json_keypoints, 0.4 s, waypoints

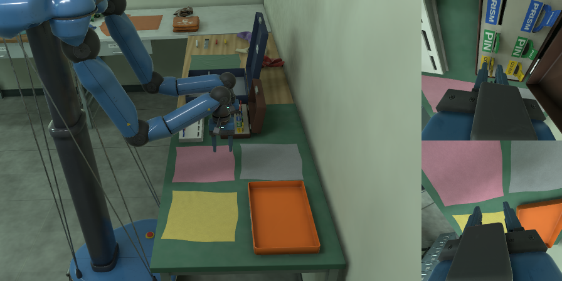R 489 -79 142, 0 0 -100, 100 1 0, 50. L 516 226 52, 0 0 -100, 100 0 0, 20. Base. Camera 505 -1400 1070, -4 83 -56, 100 1 -5
{"right": {"points": [488.2, -79.7, 261.7, 453.8, -79.3, 141.6, 523.5, -78.8, 141.8]}, "left": {"points": [516.2, 225.6, 171.7, 536.4, 226.1, 51.7, 496.3, 226.1, 51.7]}, "base": [0.0, 0.0, 0.000]}

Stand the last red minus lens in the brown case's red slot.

{"left": {"points": [511.3, 226.0, 204.1, 531.5, 226.5, 84.1, 491.4, 226.5, 84.0]}, "base": [0.0, 0.2, 0.000]}
